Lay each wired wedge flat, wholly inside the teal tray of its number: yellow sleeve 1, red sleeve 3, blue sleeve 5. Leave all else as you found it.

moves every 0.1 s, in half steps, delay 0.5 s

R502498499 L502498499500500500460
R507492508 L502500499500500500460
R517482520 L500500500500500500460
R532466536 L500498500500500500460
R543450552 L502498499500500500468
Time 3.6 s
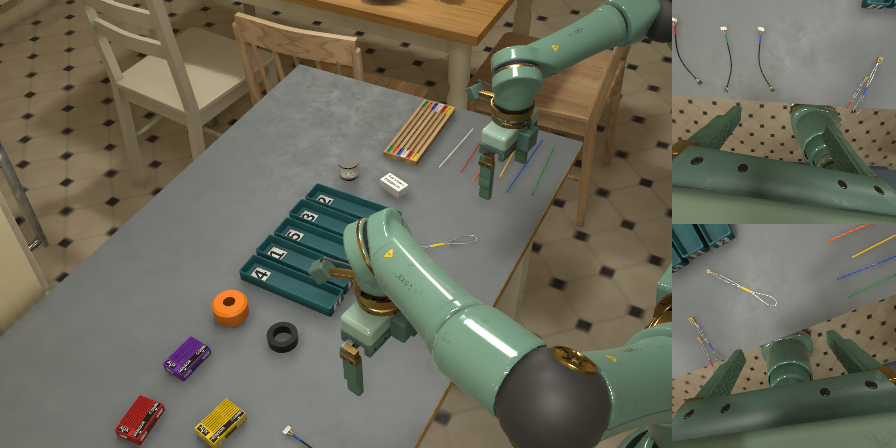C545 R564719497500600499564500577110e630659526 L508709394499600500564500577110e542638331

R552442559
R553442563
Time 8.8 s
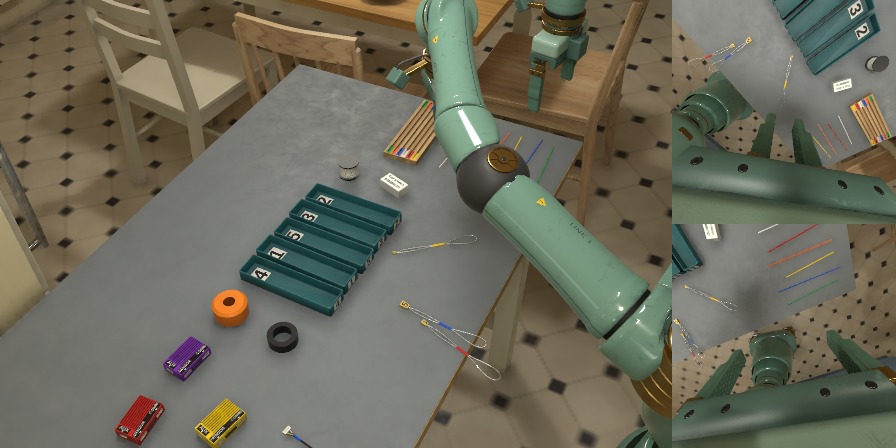C545 R586694525500600499564501577110e658647532 L537694496501600500480500598025e545659426

hold
L501498498
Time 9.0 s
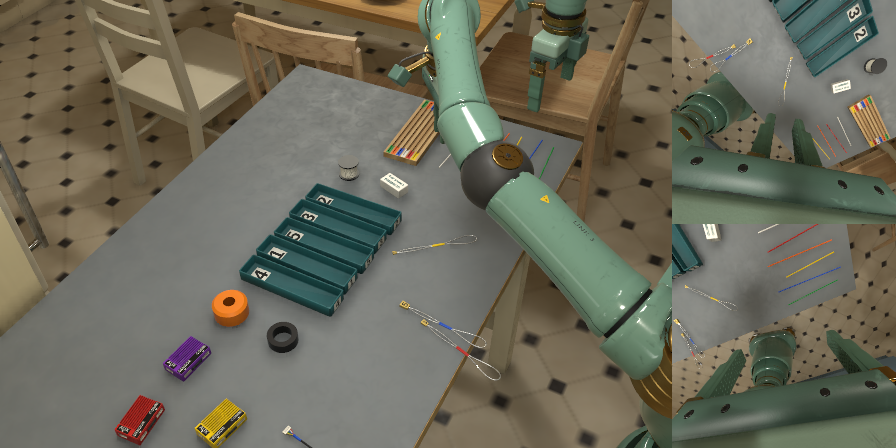C545 R586694525500600499564501577110e658647532 L537693496500600499480501598025e546658427

L501498498
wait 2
L502500499
R500506500e496508501 L500508500e495502497
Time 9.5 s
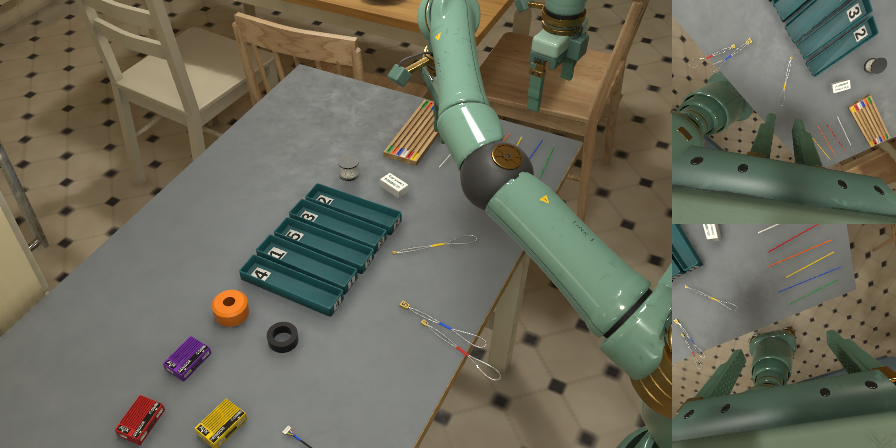C545 R586694525500600499564501577110e658647532 L537693496500600500480500598025e546658427

R500518500e495520506 L500518500e491510497
R498528501499500498500e495530510 L498528501e484522496
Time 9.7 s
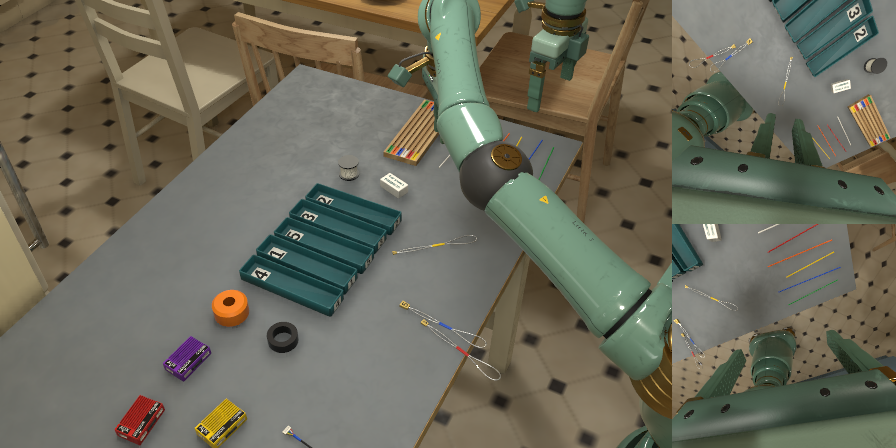C545 R586694525500600499564501577110e658647532 L537693496500600500480500598025e546658427

R498536501e495534510 L498534501e480528498
R500546500e496544514 L500546500e476536497
R500546500e498548515 L500548500e476536497
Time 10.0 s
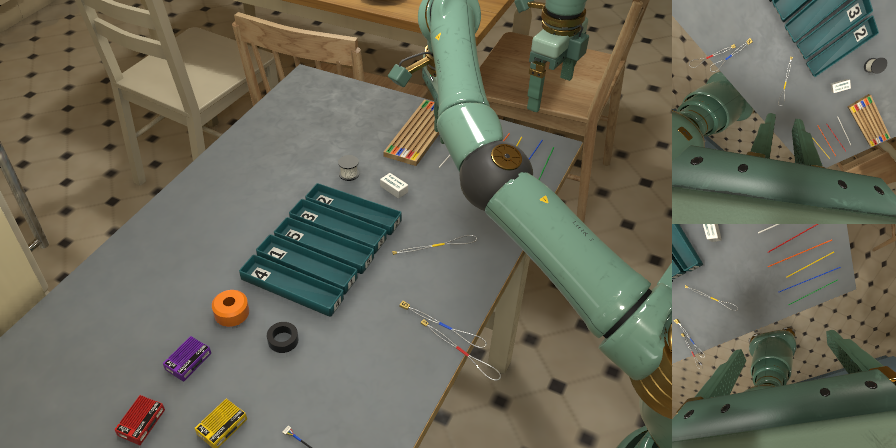C545 R586694525500600499564501577110e658647532 L537694496500600500480500598025e546658427

R500540500e498544513 L498540501e479532498
R502538499e496544514 L500538500499500498500e479534500
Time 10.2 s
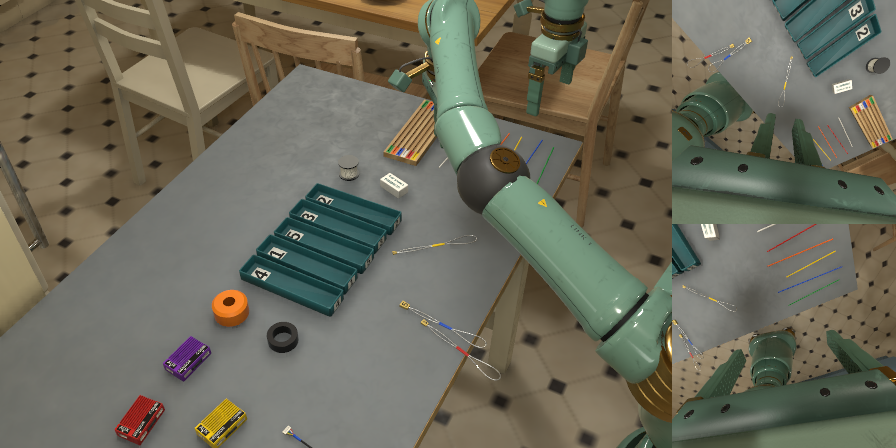C545 R586697525500600499564501577110e658650533 L537696496500600500480500598025e545660427

R501540498e496544514 L501540498e479534498
R500534500e495538512 L501534498e480528498
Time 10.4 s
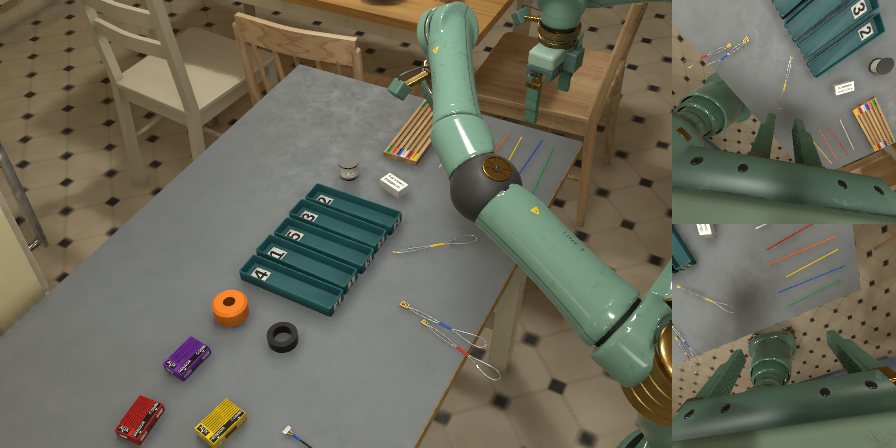C545 R586702525501600499564500577110e657653534 L536701496500600500480500598025e543663427

R500530500e497536509 L502532499e483526499
R502536499e495542512 L500536500e482532501
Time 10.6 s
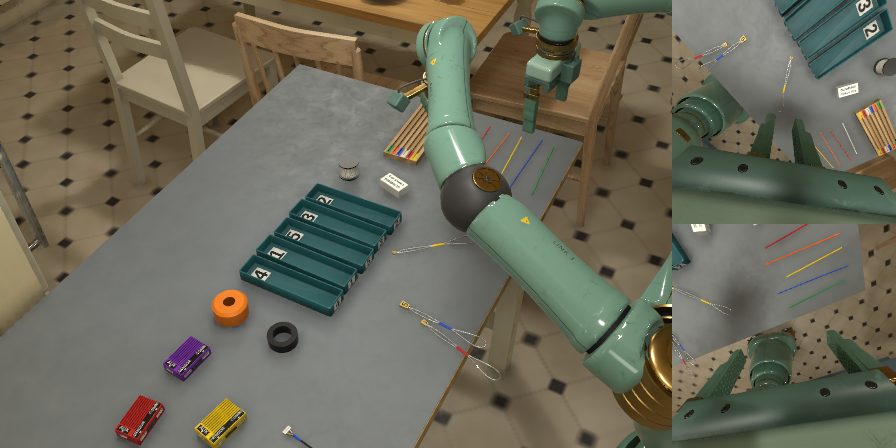C545 R586707525501600499564500577110e657659536 L536707496500600500480500598025e540667426

R500542500e494548514 L498542501e479536500
R500542500e494548514 L500542500e479534500
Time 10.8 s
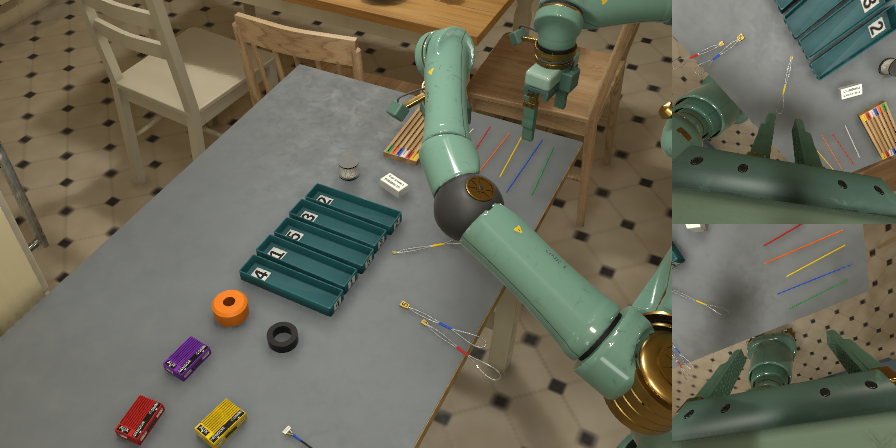C545 R586710525501600499564500577110e657664537 L536710496501600499480501598025e538671426

R501542498e494548514 L501540498e479534500
R501542498e494550514 L501540498e479534500
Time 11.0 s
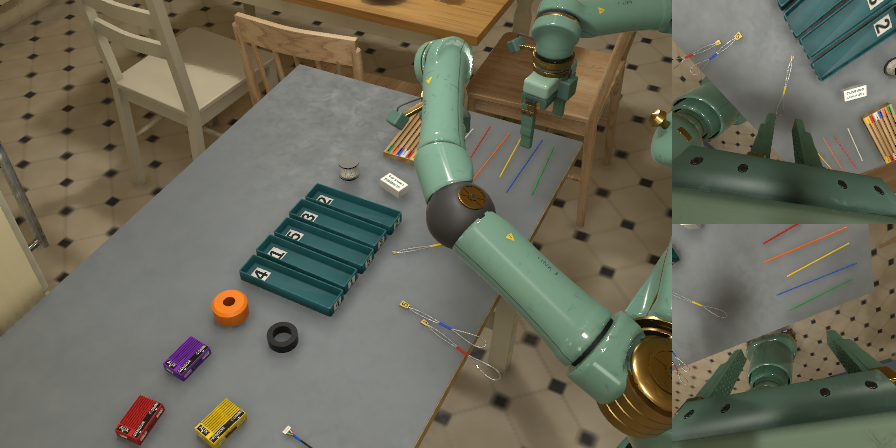C545 R586715525501600499564500577110e656668539 L536715496501600499480501598025e535674426

R500540500e492550515 L502542499e481532500
R502542499e493552517 L502544499e479532500
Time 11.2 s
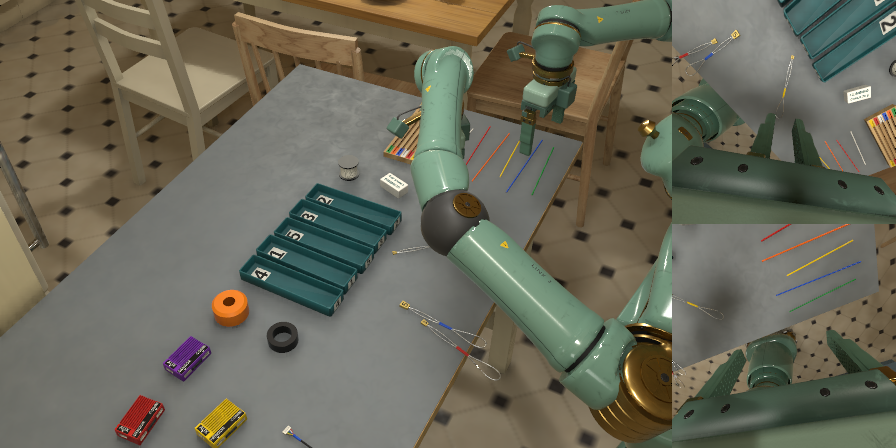C545 R586720525501600499564500577110e656673540 L536720496501600499480501598025e533677426

R501542498e495548516 L501540498e479532500
R501536498e493540512 L499534498e484528501
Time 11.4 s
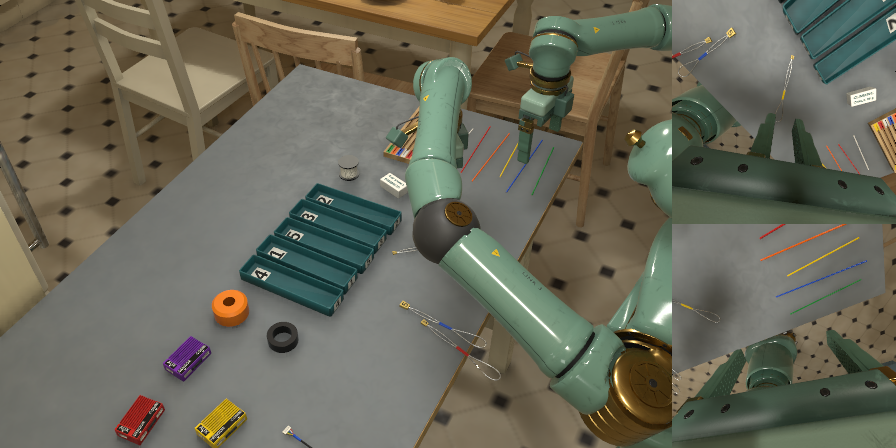C545 R586725525501600499564500577110e656678542 L536724497501600499480501598025e531681426

R501528498e495538512 L502528499e488524502
R502532499e495540512 L502532499e486524502
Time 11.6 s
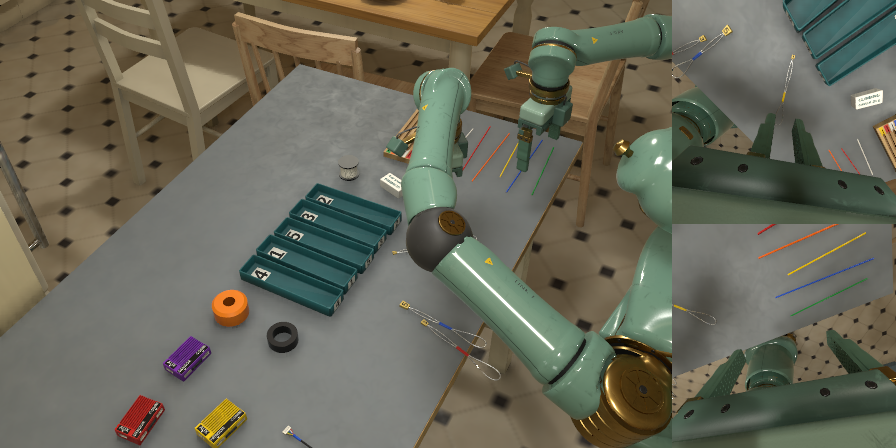C545 R586728525501600499564500577110e655684544 L536728496501600499480501598025e528685426

R502538499e494546514 L501536498e485526500
R501538498e494548514 L501538498e485526500
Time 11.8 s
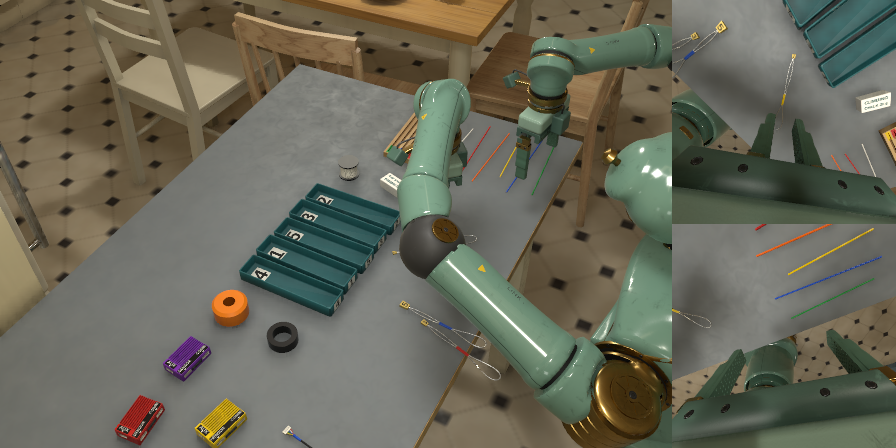C545 R586734525501600499564500577110e654689545 L536734496501600499480501598025e526689426

R503534497e492548515 L501534498e485526500
R504528499e494544514 L503528497e489520499
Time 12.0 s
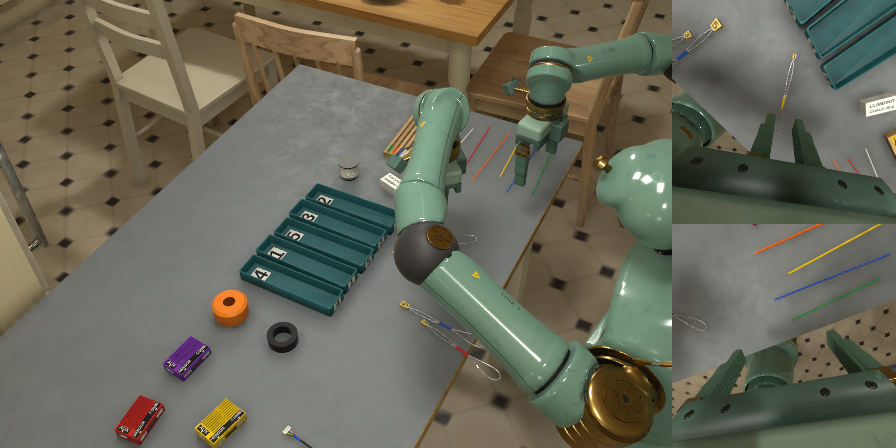C545 R586738525501600499564500577110e654694547 L536738496501600499480501598025e524692426

R504520499501500502500e495536510 L503518497501500502500e494512500
R503510497e496522507 L503508497e499506498
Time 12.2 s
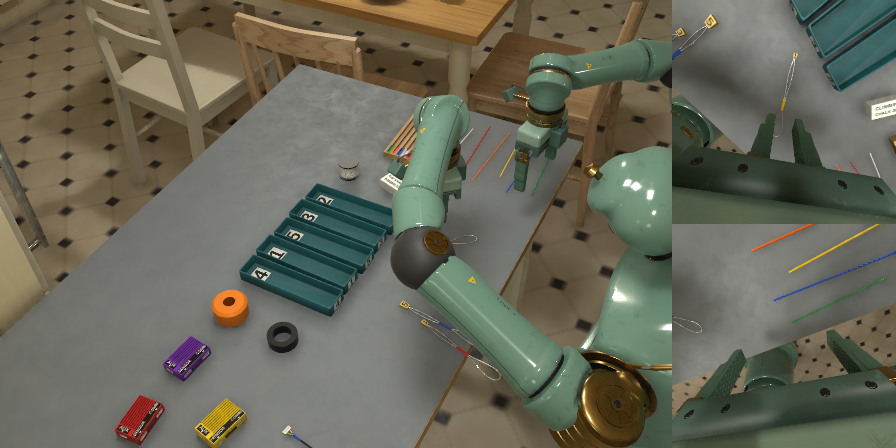C545 R586742525501600499564500577110e653698548 L536742496501600499480501598025e523695426

Le503496497
R501498498
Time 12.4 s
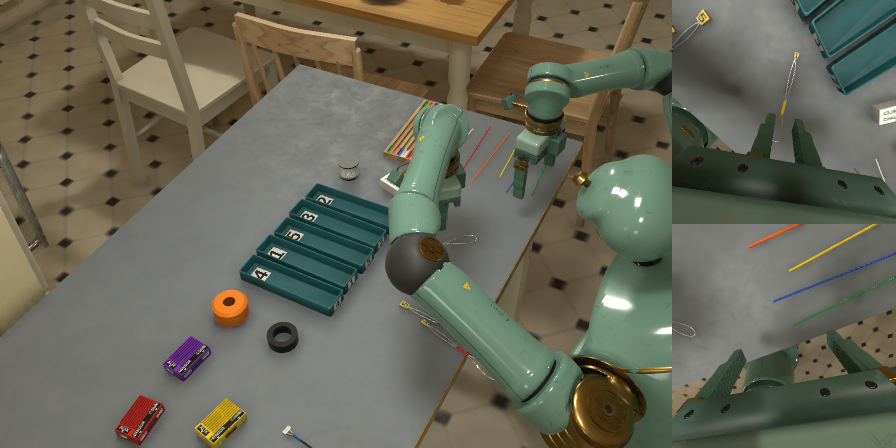C545 R586746525501600499564500577110e653704550 L536746496501600499480501598025e521697426

L504498499
hold
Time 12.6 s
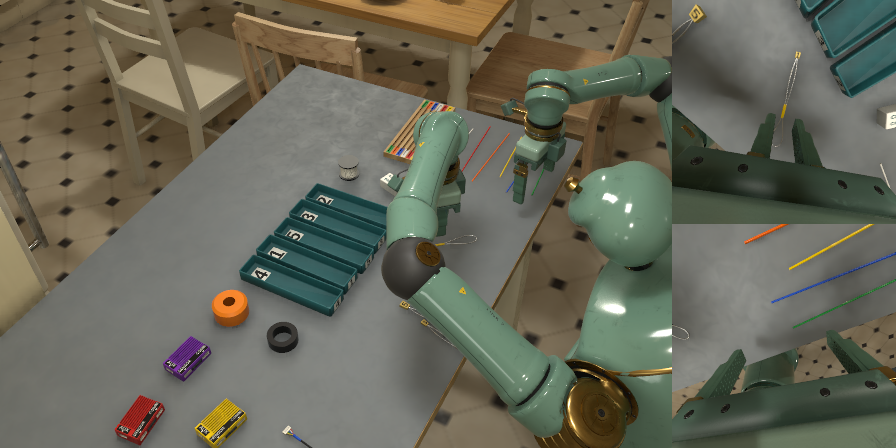C545 R586749525501600499564500577110e652709551 L536749496501600500480501598025e520700426

hold
L502516501502500499500
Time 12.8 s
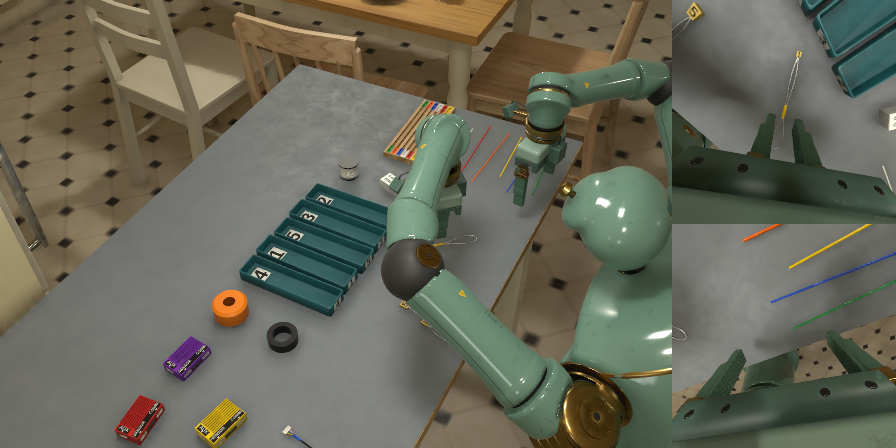C545 R586750525500600499564501577110e652712552 L537750496500600500480500598025e520700426

L506532505
L503542503
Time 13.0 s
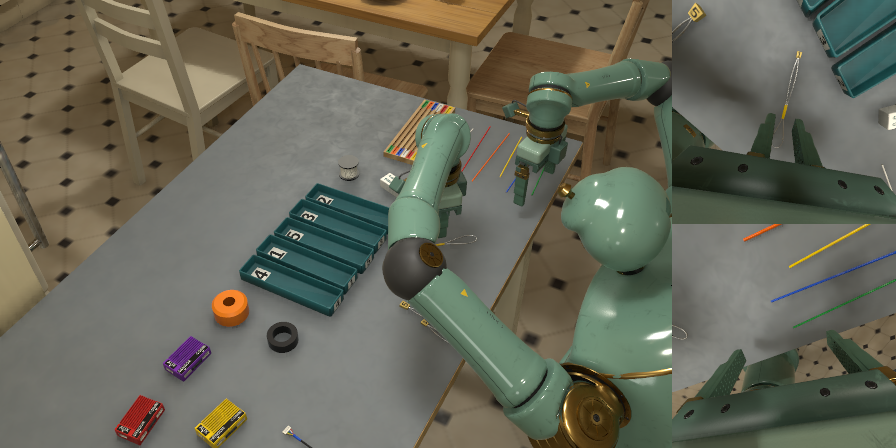C545 R586750525500600499564501577110e652712552 L537749496500600500480500598025e520700426

L502544499
L501532498
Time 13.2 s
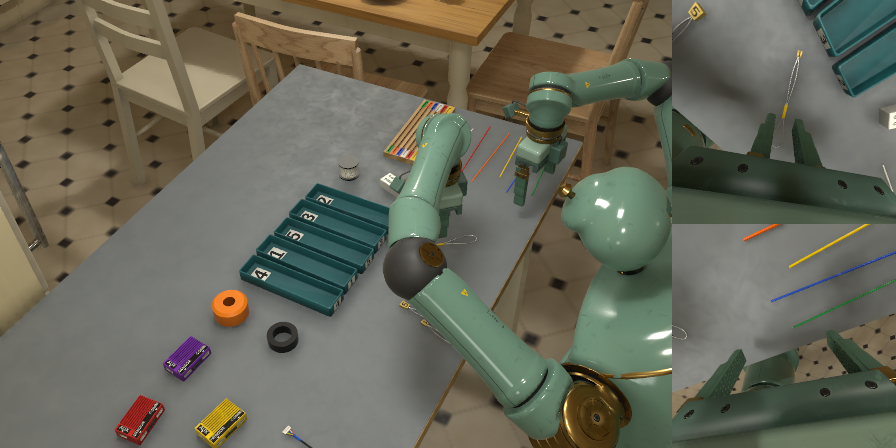C545 R586750525500600499564501577110e652712552 L537749496500600500480500598025e520699426

L499520498
L500508500
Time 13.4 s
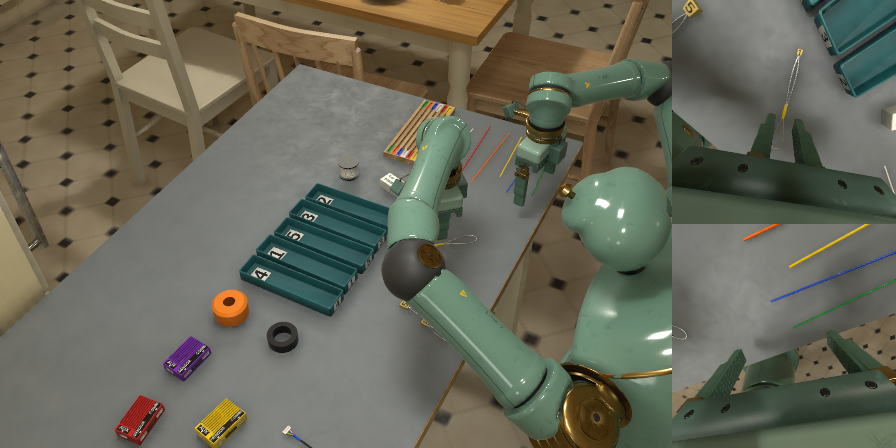C545 R586750525500600499564501577110e652712552 L537752496500600500480500598025e520700426

hold
hold
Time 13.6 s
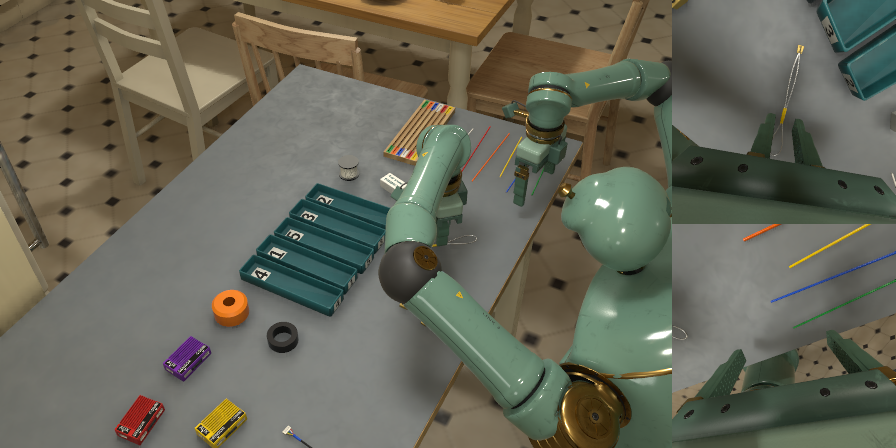C545 R586750525500600499564501577110e652712552 L537757497500600500480500598025e519703427

hold
L502500499500500500476
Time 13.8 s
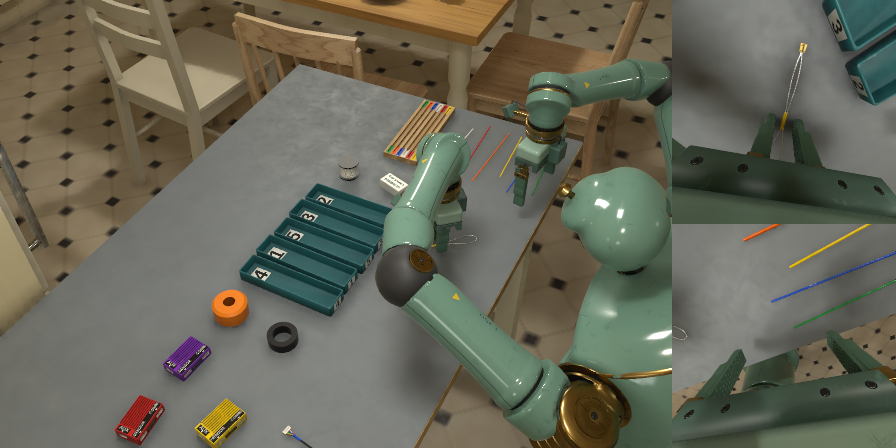C545 R586750525500600499564501577110e652712552 L537760496500600500480500598025e518704427

hold
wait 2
L500496500
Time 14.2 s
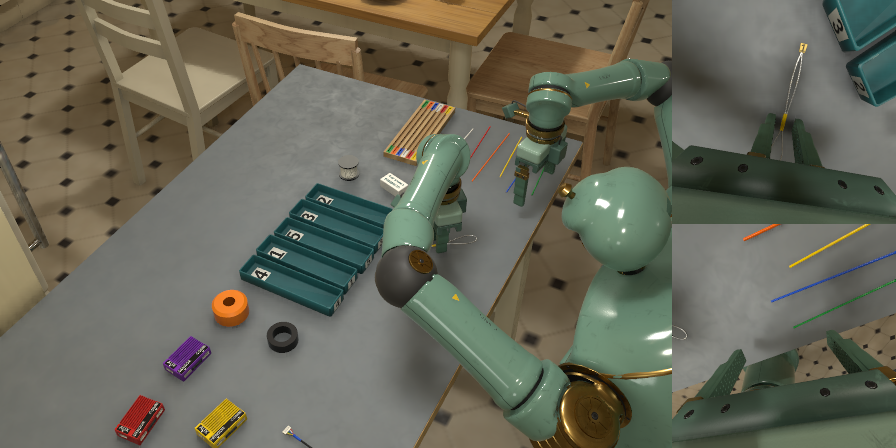C545 R586750525500600499564501577110e652712552 L537760496500600501480499598024e517705427

L500480500
L499460498500502500500
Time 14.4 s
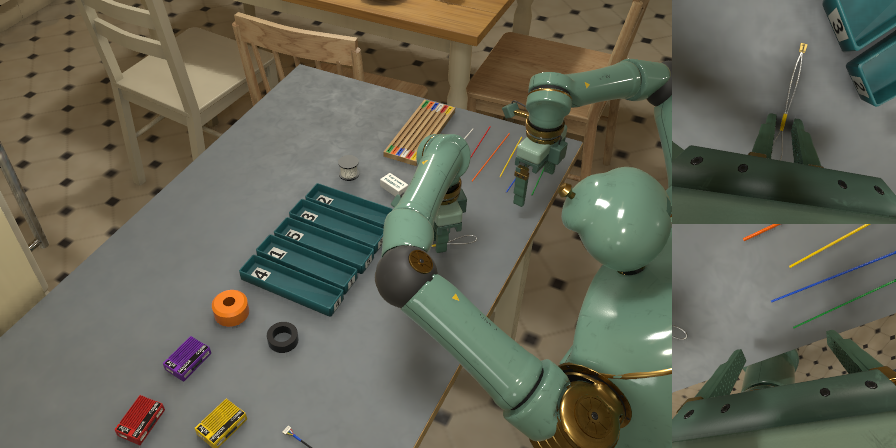C545 R586750525500600499564501577110e652712552 L537760496500600501480499598008e517705427

L486440494501510502500
L464432490501518502500
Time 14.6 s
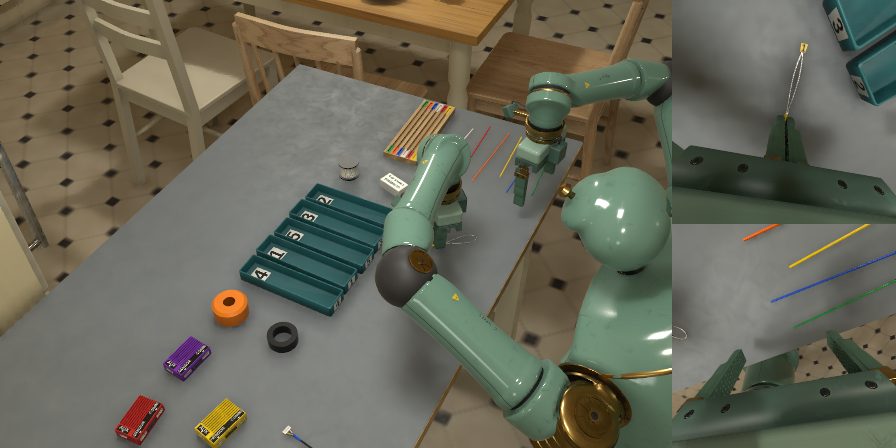C545 R586750525500600499564501577110e652712552 L537760497500600501480499598002e517705427

L436452484501524502500
L416478480499528502500
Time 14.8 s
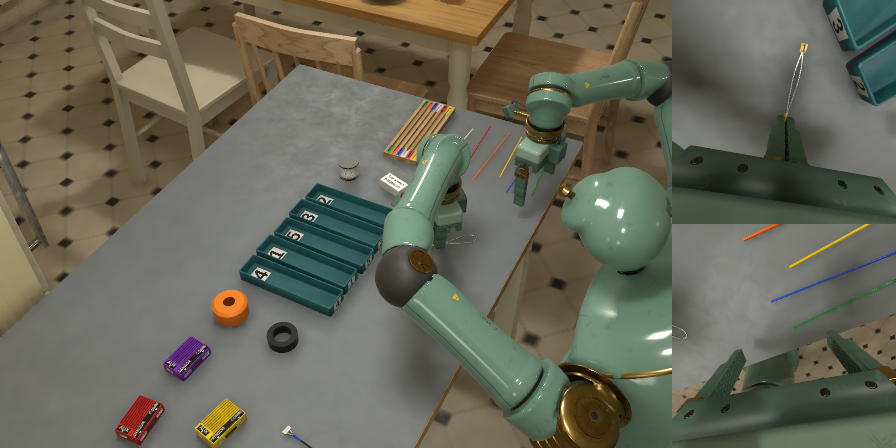C545 R586750525500600499564501577110e652712552 L537760497500600501480499598002e517705427

L408494478499530502500
L408500478501530502500
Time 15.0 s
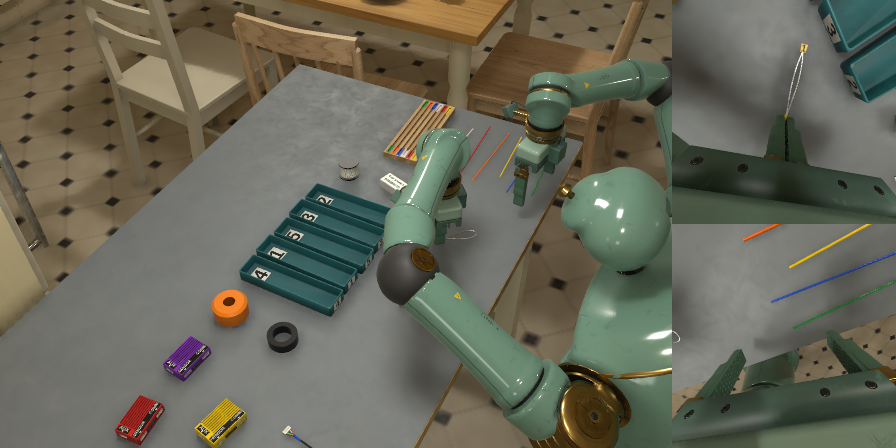C545 R586750525500600499564501577110e652712552 L537756497500600501480499598002e518703426

L408500478501530504500
L408502478499530504500
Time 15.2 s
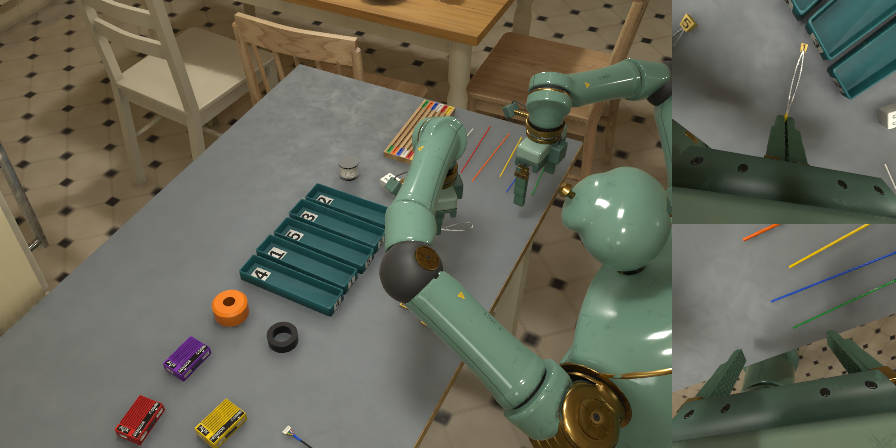C545 R586750525500600499564501577110e652712552 L535750496499600501485499599002e519700425

L408502478499530502500
L408500478501530502500
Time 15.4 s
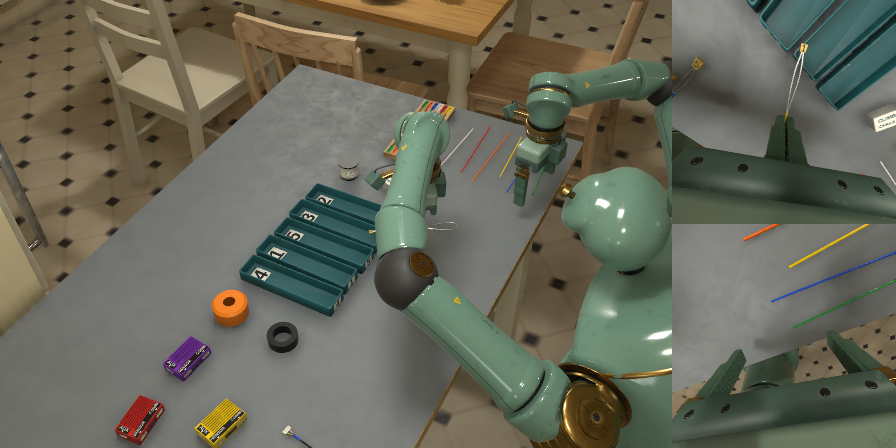C545 R586750525500600499564501577110e652712552 L527746494499600501495499600002e516702422

L406500479501530504500
L410500479501530504500
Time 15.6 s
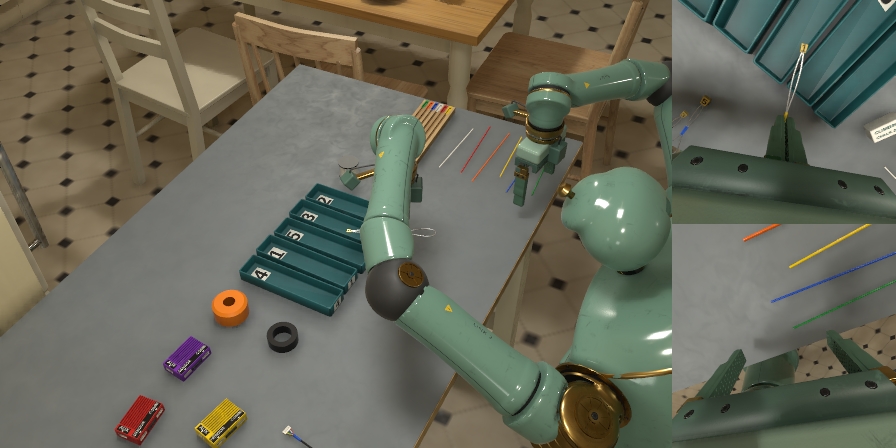C545 R586750525500600499564501577110e652712552 L514746491498600501509499600002e513705420

L428500484501526504500
L450498488499518504500
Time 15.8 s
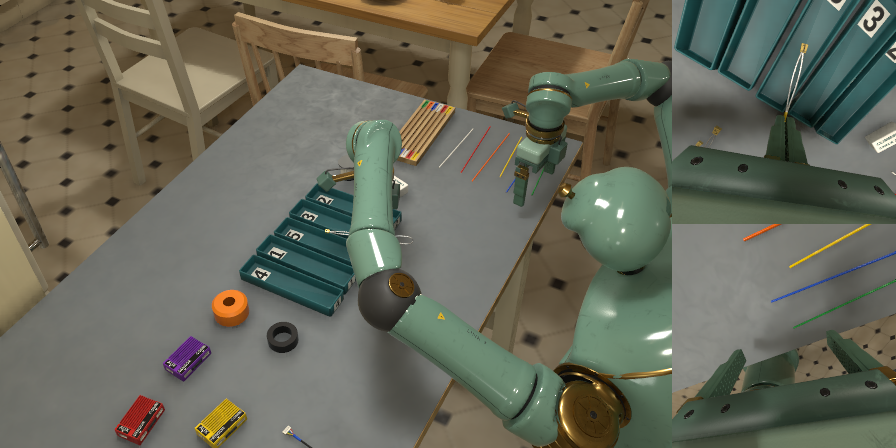C545 R586750525500600499564501577110e652712552 L503746489497600502521499598002e510708418

L475498493499510502500
hold
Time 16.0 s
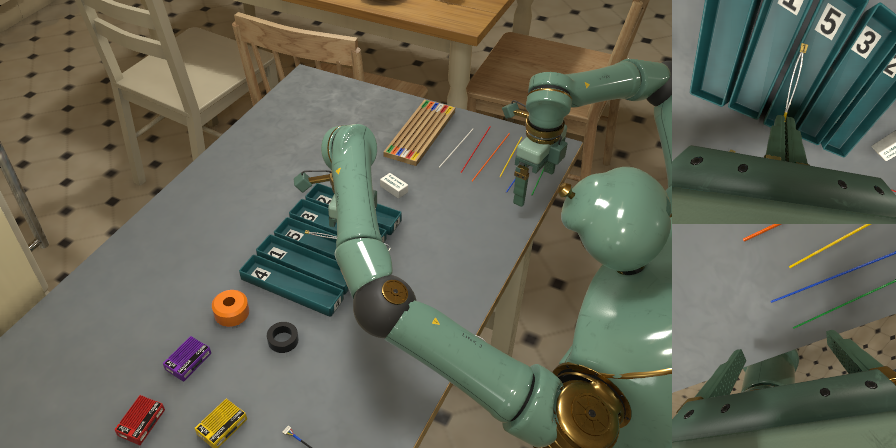C545 R586750525500600499564501577110e652712552 L493746487497600502532499595002e509711418

L501498502501500502500
hold
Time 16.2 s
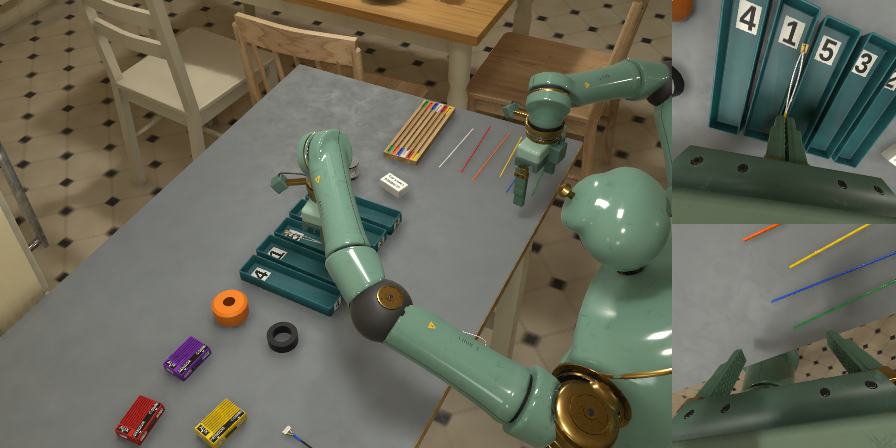C545 R586750525500600499564501577110e652712552 L483746484497600503543499590002e508713418

L502498499
hold
